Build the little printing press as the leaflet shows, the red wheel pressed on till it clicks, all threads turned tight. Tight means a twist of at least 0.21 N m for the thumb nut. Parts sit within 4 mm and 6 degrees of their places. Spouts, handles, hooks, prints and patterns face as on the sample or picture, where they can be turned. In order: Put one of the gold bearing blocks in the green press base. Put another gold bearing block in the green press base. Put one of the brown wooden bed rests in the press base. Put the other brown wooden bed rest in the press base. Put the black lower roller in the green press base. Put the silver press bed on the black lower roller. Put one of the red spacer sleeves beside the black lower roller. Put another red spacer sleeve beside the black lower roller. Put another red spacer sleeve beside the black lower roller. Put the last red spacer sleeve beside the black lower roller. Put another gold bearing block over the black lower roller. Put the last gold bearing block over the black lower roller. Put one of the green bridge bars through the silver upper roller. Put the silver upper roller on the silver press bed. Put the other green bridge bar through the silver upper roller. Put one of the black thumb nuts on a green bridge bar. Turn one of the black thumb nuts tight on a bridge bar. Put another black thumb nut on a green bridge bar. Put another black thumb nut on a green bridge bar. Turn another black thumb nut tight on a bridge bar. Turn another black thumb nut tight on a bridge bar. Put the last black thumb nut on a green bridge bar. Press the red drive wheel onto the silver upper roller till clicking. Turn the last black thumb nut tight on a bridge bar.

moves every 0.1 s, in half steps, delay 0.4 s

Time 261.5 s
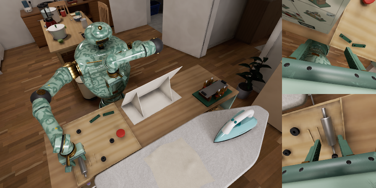C546 R411705332501600504413502451046e367640388 L454675428501600501420501440088e518620465

L459586480498532500500
L486586491498530500500
L500568498498518502500
L502546500500508502500
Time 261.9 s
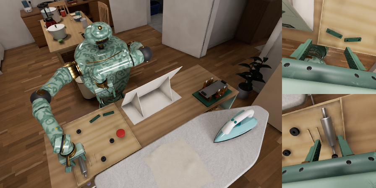C546 R411705332501600503413502451046e367640388 L436687420501600501411501455088e502626454

L500524500500502500500
L498510500
hold
hold
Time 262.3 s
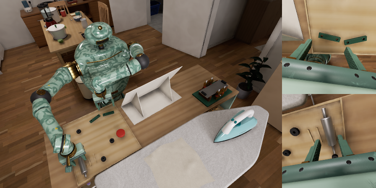C546 R411705332501600503413502451046e367640388 L432704419500600500404500471088e497636449

hold
hold
R502510496498500500500 L500514502498500502500
R502522492496500498500 L498530504
R502538492496500498500 L498548502498498502500
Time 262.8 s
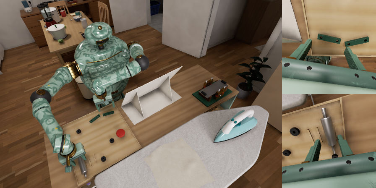C546 R411705332501600503413502451046e367640388 L432705418501600500404501471088e497637449

R500546498 L498556502
R500540500 L500548502
R500528500 L500536502
R500518502 L500522500
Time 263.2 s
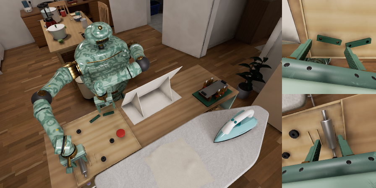C546 R411709331502600502413502451046e367642387 L432710419500600499404499471088e497639448

R500512502 L500516502
R500506502 L500508502
hold
hold
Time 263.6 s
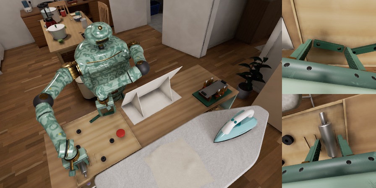C546 R411717331502600502413502451046e367646387 L432719419499600499404499471088e497645447

R498498500500498500460 L500502502500500500460
R498498500500500500460 L500502502500500500460
R500498502500500500469 L500502502500500500460
L500502502500500500490
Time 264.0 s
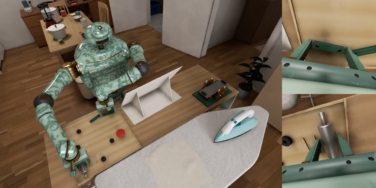C546 R412718331502600501413502451046e367647387 L432721419500600499404499471088e497646447

L500502502500500500490
L500502502500500500490
hold
hold
hold
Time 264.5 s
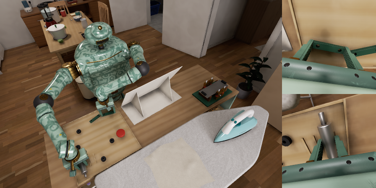C546 R411718331502600501413502451031e367647387 L432721419500600499404499471079e497646447

hold
R502482500 L500486502
R502462500 L500464502
R500428502 L500432502
R500398502 L500406504
R502382502 L500388504
R506382506 L498386502500498500500
R517394525 L498386502
R534402544498500502500 L498386502500498500500
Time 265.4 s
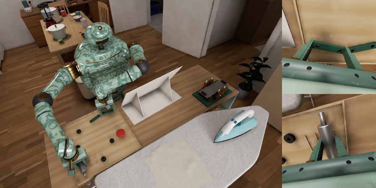C546 R411711330502600502413502450031e367644387 L432714418500600499404499471079e497642448

R547412559498498502500e505444520 L500386504500496500500
R554420569e509446521 L502386504
R554430571e509454521 L506390502500498500500
R558432575e515458519 L514390503500496500500
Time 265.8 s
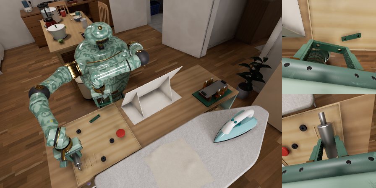C546 R413689332502600501413502450031e367632390 L432690418499600499405499470079e497628452

R558434575e519460519 L532396506500494500500
R560434577500498500500e523460521 L554406507500494500500
R560434577e529460524 L578426510500494500500
R560436575e533464524 L594448511500494500500
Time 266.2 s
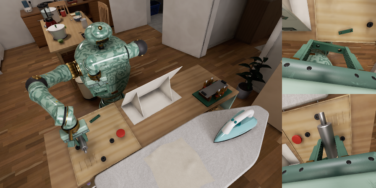C546 R425671347501600500414501450031e369620395 L433663419500600499405499468079e494612460

R560436575e537464526 L604468510500492500500
R558436575e541464528 L610484512500492500500
R552440569e540466530 L612494512500494498500
R549444563 L612498512502494498500
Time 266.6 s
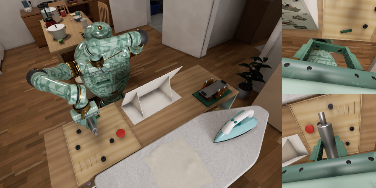C546 R436660361500600500414500449031e373613398 L443647420499600499407499464079e498605466

R534460546500498500500 L610500512502492498500
R521474527 L610500510500492498500
R509486513 L610500510500494500500
L610500510500494500500
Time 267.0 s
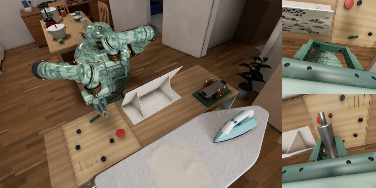C546 R448648377500600500414500449031e381606404 L466642421499600499409499459079e514604475

L612500510500494498500
L610498512500494498500
L604498510500494498500
L592498509500494498500
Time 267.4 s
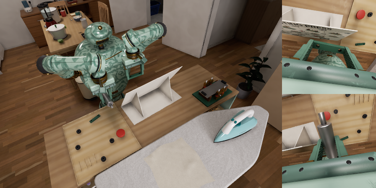C546 R453642383500600501415500448031e386603407 L490642423499600500411499455079e526605484

L568498508500494498500
L542498504
L518498503
L504498502
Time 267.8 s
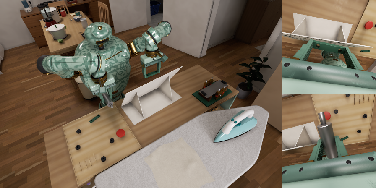C546 R453642383500600501415501448031e386603407 L513643425499600500413499451079e534607493

hold
hold
hold
hold
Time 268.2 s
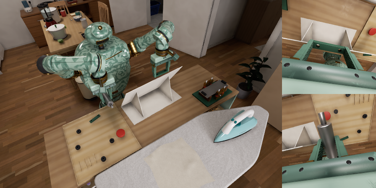C546 R453642383500600501415501448031e386603407 L524643426500600500414500448079e536608495

R498496504
hold
R498494504
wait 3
B500503500
B501508500
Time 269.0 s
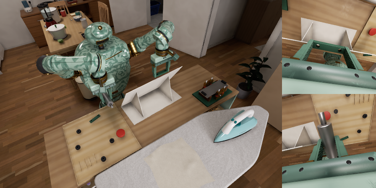C546 R453642383500600501415501448031e386603407 L524643426500600500414500448079e535608495

B501515500
B501521500
B501527500
B502532500
B502538500
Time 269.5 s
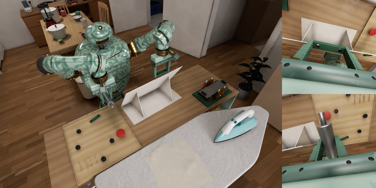C546 R454642384500600501415501448031e387603408 L525643426500600500414500448079e537608496

B503543500
B503548501
B503552501
B503556500
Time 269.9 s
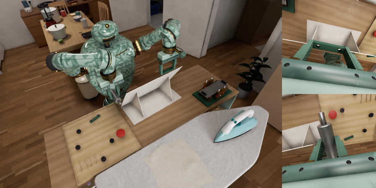C546 R464642389500600501415501448031e397603413 L535643431500600500414500448079e547608501

B504559500
B504562500
B504564501
B504566501
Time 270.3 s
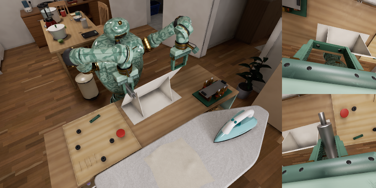C546 R483642398500600501415501448031e415603421 L553643440500600500414500448079e565608510

B504568500
B504568500
B504568501
B504567501
